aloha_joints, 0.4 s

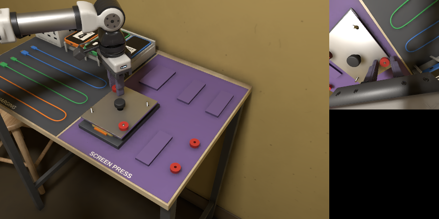R joints -58 95 91 99 86 88 166, 756 75 901, 1 0 -100, 46 89 1, 33. Torso joints 621. Base. Camera 217 -361 1471, 64 33 -69, 48 -87 3
[-1.011, 1.657, 1.585, 1.731, 1.494, 1.541, 2.900, 0.30, 0.621, 0.000, 0.000, 0.000]

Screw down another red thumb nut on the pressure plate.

[-1.008, 1.677, 1.603, 1.728, 1.476, 1.525, 2.245, 0.30, 0.621, 0.000, 0.000, 0.000]
